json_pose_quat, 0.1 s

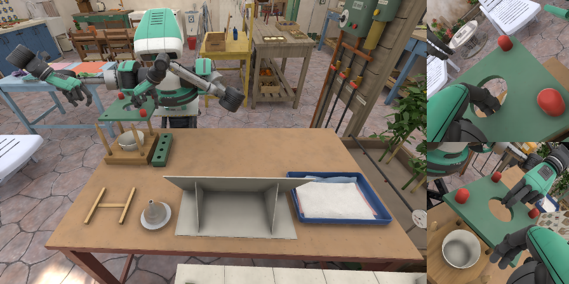R 429 -286 314, -1 -1 -100, -18 98 0, 33, tips 15 23 125, 24 71 126, 6 71 126, -10 40 66, -21 39 59. L 379 -34 264, -1 -1 -100, 3 100 -1, 57, tips 15 -11 124, 24 -83 126, 7 -83 125, -10 -43 56, -22 -42 51. Base. Camera 1163 283 696, -77 -3 -63, -2 100 -3
{"right": {"position": [0.429, -0.286, 0.314], "rotation": [0.007, 0.088, -0.996, 0.002], "gripper": 0.033, "thumb": [0.015, 0.023, 0.125], "index": [0.024, 0.071, 0.126], "middle": [0.006, 0.071, 0.126], "ring": [-0.010, 0.040, 0.066], "little": [-0.021, 0.039, 0.059]}, "left": {"position": [0.379, -0.034, 0.264], "rotation": [0.006, -0.014, -1.000, 0.004], "gripper": 0.057, "thumb": [0.015, -0.011, 0.124], "index": [0.024, -0.083, 0.126], "middle": [0.007, -0.083, 0.125], "ring": [-0.010, -0.043, 0.056], "little": [-0.022, -0.042, 0.051]}, "base": [0.000, 0.000, 0.000]}

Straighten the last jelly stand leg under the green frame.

{"right": {"position": [0.423, -0.293, 0.321], "little": [-0.021, 0.040, 0.059]}, "left": {"position": [0.380, -0.068, 0.264], "rotation": [0.004, -0.013, -1.000, 0.011], "gripper": 0.043, "thumb": [0.019, -0.055, 0.112], "index": [0.022, -0.061, 0.122], "middle": [0.006, -0.061, 0.118], "little": [-0.021, -0.041, 0.051]}}
